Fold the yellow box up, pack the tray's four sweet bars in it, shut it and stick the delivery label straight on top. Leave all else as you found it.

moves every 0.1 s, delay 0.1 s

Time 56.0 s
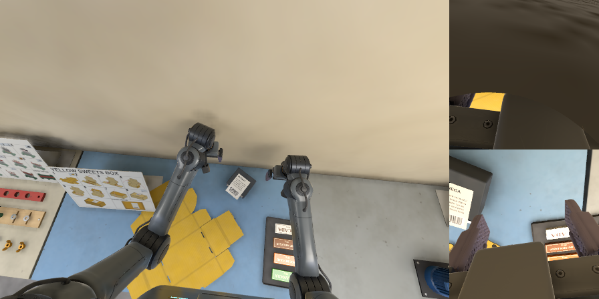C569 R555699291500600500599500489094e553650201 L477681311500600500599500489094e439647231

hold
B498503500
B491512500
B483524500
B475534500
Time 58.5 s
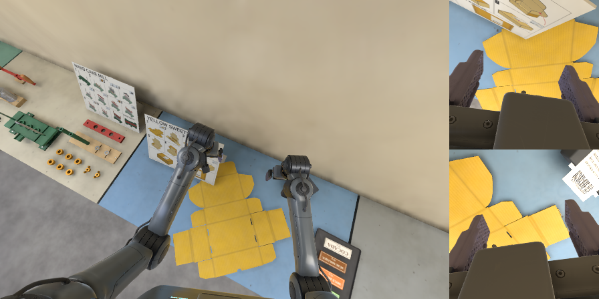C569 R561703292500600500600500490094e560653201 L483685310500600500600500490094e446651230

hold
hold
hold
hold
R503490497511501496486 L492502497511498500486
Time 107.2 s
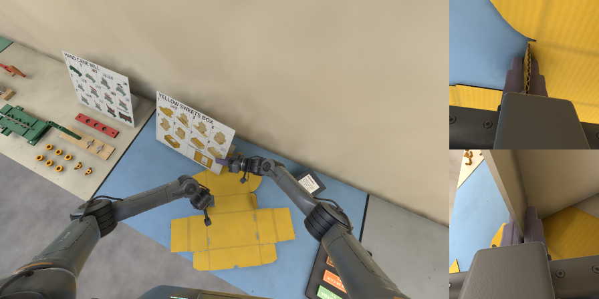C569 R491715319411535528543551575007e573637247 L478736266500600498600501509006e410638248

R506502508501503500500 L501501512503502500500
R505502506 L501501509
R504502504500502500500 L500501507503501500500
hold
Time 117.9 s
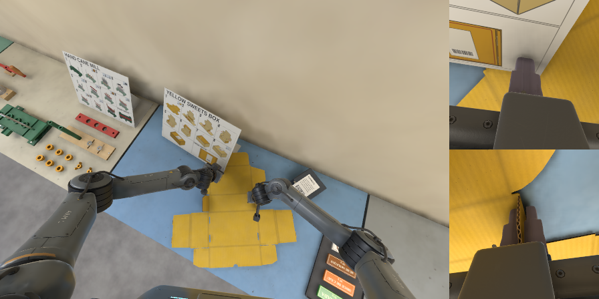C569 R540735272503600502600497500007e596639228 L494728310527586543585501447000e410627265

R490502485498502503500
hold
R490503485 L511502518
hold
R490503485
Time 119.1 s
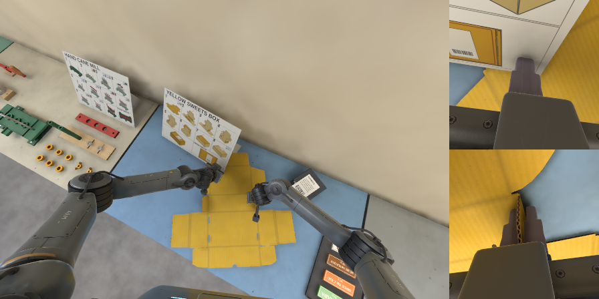C569 R539735272503600502600497499007e596639227 L494728310527586543584501446000e410627265

hold
R489503485
hold
hold
R489503485
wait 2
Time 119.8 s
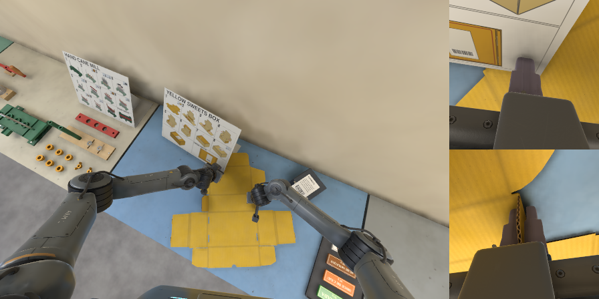C569 R539735272504600502600496499007e596639227 L494728310527586543584501446000e410627265

hold
hold
R490503485498501504500
L511502518
R490503485
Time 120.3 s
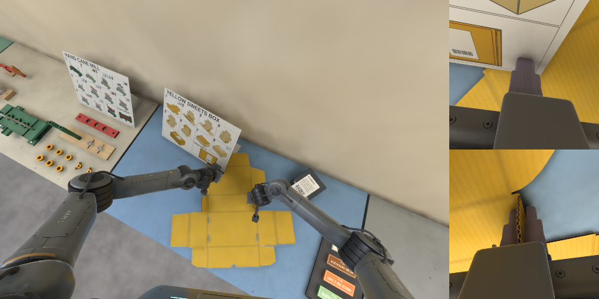C569 R539735271503600502600497498007e596639227 L494728310527586543584501446000e410627265

R490503485498502503500
hold
R490503485
hold
R490503485
hold
R489503485
hold
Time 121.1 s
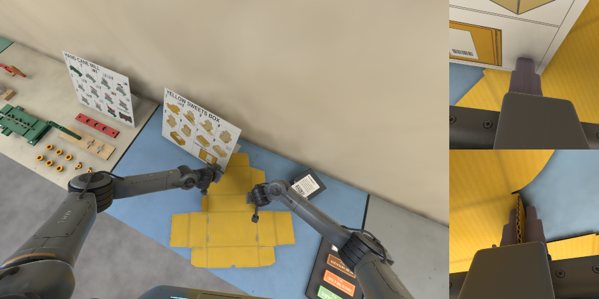C569 R539735271503600502600497498007e596640227 L494728310527586543584501446000e410627265

hold
hold
hold
R489503485
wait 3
R489503485498502504500
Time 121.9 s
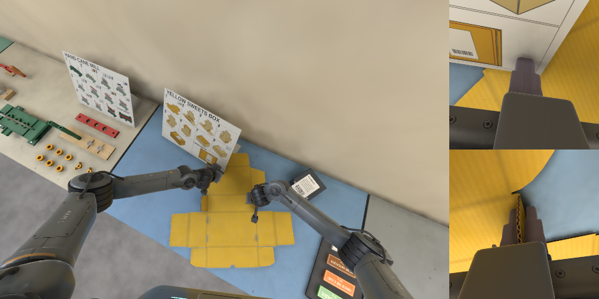C569 R538735271503600502600497497007e596640227 L494728310527586543584501446000e410627265

hold
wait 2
L511501518
R489503485
hold
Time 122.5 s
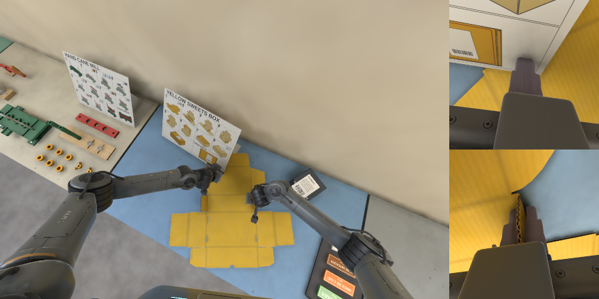C569 R538735271503600502600497496007e596640226 L494728310527586543584501446000e410627265

hold
hold
R489503485
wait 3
R489503485
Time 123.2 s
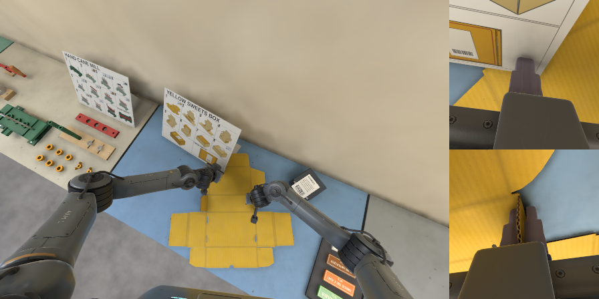C569 R538735270503600502600497496007e596640226 L494728310527586543584501446000e410627265

R489503485498501503500
hold
hold
hold
hold
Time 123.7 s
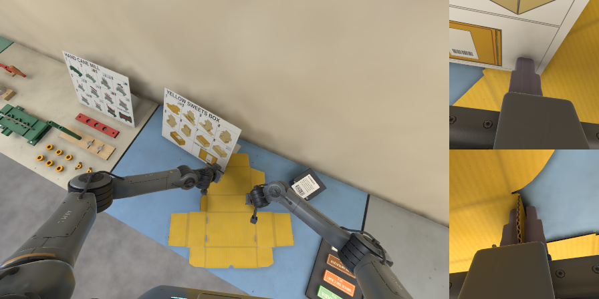C569 R538735270503600502600497496007e596640226 L494728310527586543584501446000e410627265

R489503485
hold
R489503485498502503500
hold
hold
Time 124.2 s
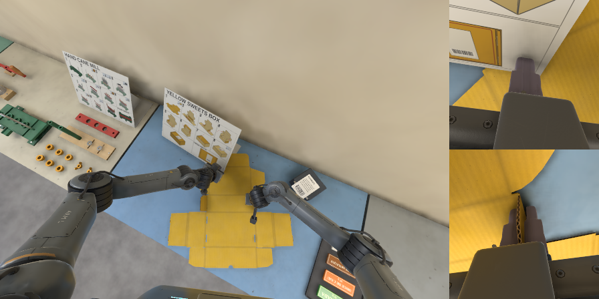C569 R537735270503600503600497495007e595640226 L494728310527586543584501446000e410627265

hold
hold
R489503485
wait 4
R489503485
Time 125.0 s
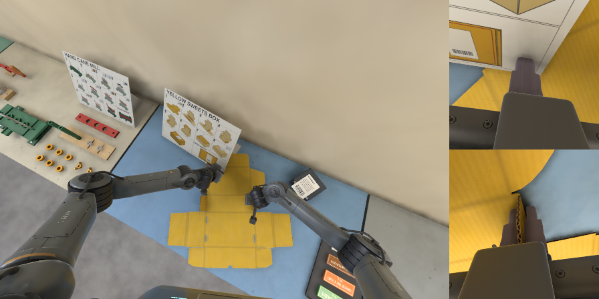C569 R537735270503600503600497495007e595640226 L494728310527586543584501446000e410627265

R489503485497501504500
hold
hold
R489503485498501503500
hold
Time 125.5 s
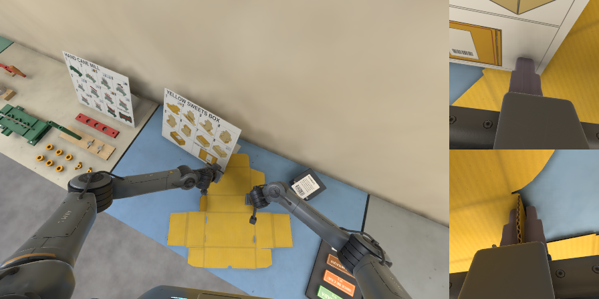C569 R537735269503600502600497494007e595640226 L494728310527586543584501446000e410627265

hold
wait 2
R489503485498502504500
hold
hold
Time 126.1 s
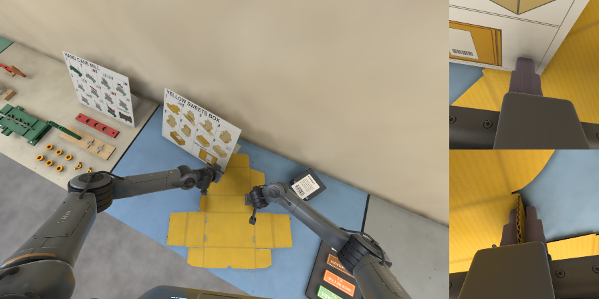C569 R537735269503600502600497494007e595640225 L494728310527586543584501446000e410627265

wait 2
R489503486
hold
R489503486
R489503486498501503500
hold
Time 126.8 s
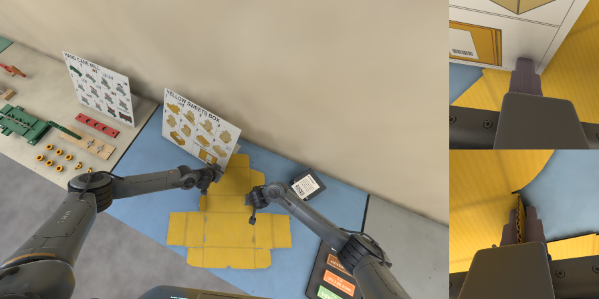C569 R537735269503600502600497493007e595641225 L494728310527586543584501446000e410627265

R489503486
hold
R489503486
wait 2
R491503488498500503500 L509501515
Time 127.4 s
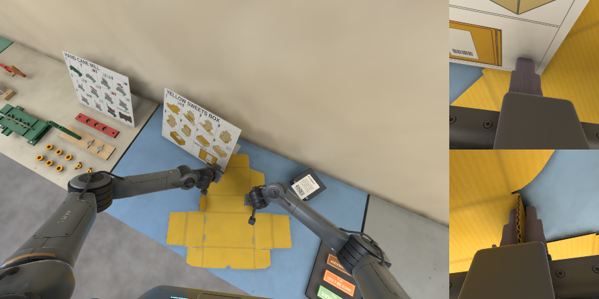C569 R536735269503600502600497493007e595641225 L494728310527586543584501446000e410627265

R493502491498499503500 L507501512
R495502494498498503500 L505501509
R497502496498498503500 L503501506
R498501499499498502500e501497504 L502501503
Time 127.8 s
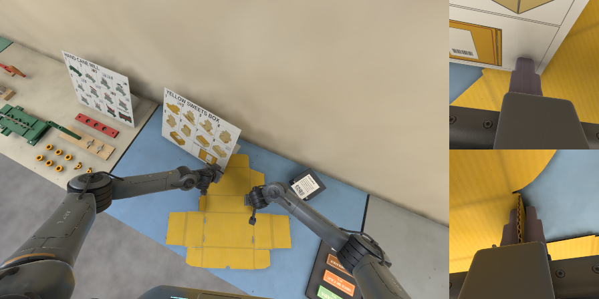C569 R536735269502600501600498496007e595641225 L494728310527586544585501447000e410627265

R500501501499498501500 L500501500501500499540
L498499497501500499540
R500500501 L496497494500500500540
R500500501501500500500 L495497495501497501540
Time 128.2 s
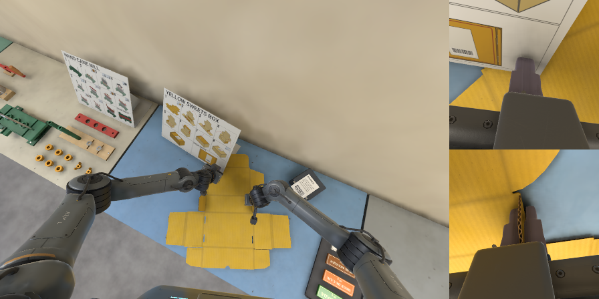C569 R536735269500600499600500498006e595640227 L493728310528585545585500447000e409627264

L497497499502494502540
L498499500502494503540
L499499501502494504540
L498499501502493504540
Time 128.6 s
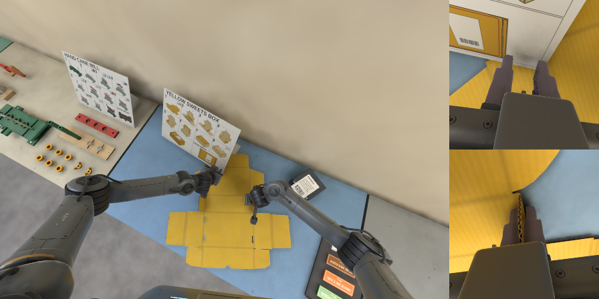C569 R536735269500600500600500498006e595640227 L492727309523585548588504452035e408628263

L498499501502493503540
L500502504501496502530
L502504508
L502505510
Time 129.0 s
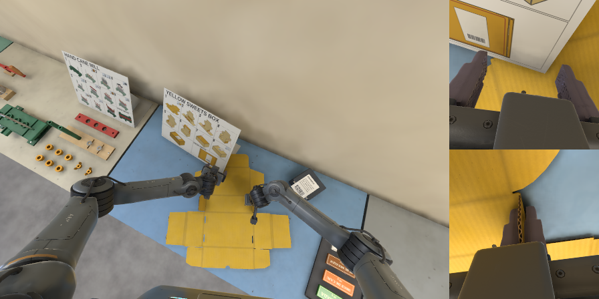C569 R536736269500600500600500498006e595640227 L491727309514584552591509461092e411630262

L501505509e506499504
L498503508
L497501507
L497501503
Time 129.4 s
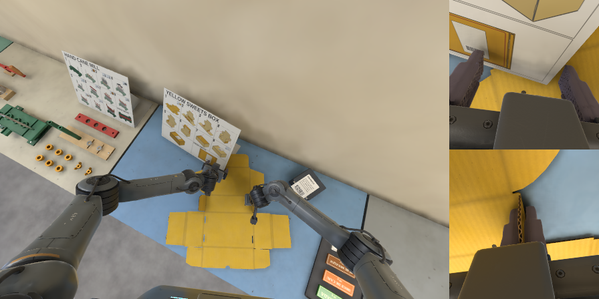C569 R536735269500600500600500498006e595640227 L492729313514584552591509460094e413629264

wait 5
R499500500
hold
hold
R500501499 L499500502
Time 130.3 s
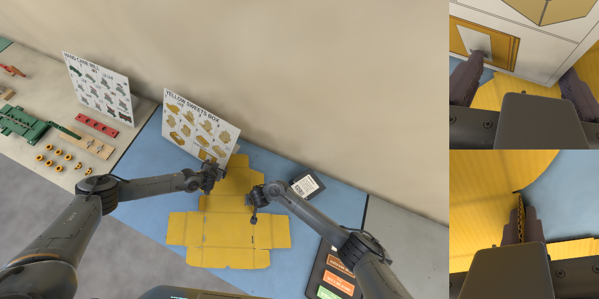C569 R536735269500600500600500498006e595640227 L491729314514584552591509460094e413629264

R501501498 L498501504
R502501496 L497501505
R503501495 L496502505
R504502493 L495502507
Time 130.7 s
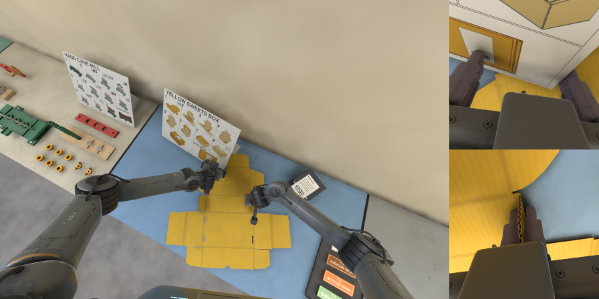C569 R536735269499600501600501498006e596640226 L490729315514584552591509460093e413629264

R505502492 L494503509
R506502491 L493503511
R507503490 L492504512
R507503489 L491504513
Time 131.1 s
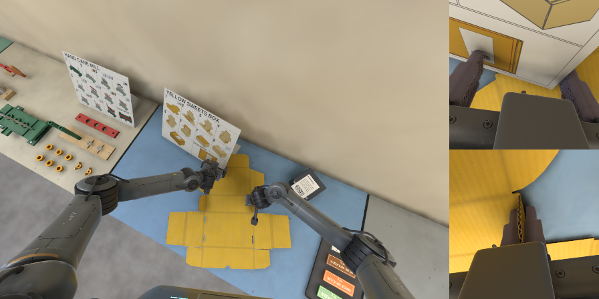C569 R536735269498600502600502498006e597639226 L490729315515584552591509460094e413629264

hold
hold
R508503488 L491505514
R509503487 L490505515
R510504486 L488505516
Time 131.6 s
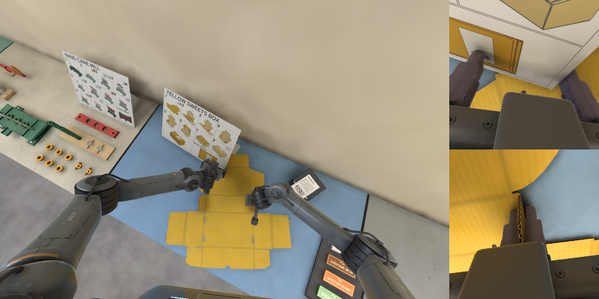C569 R536735269498600502600502498006e597639225 L490729315515584552591509460094e413629264

R511504484 L487505517
R512504483 L486506518
R514505482 L485506519
R515505481 L485507520
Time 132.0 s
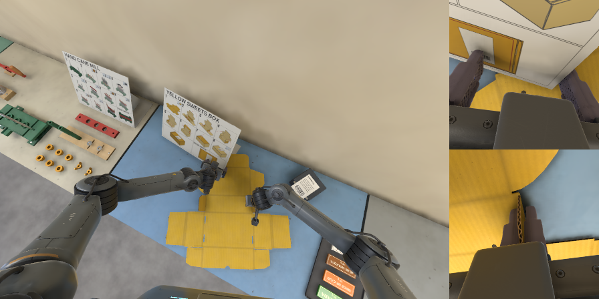C569 R536735269497600503600504498007e598639224 L490729315515585551591508460094e413629263

R516506480 L484507521
hold
hold
hold
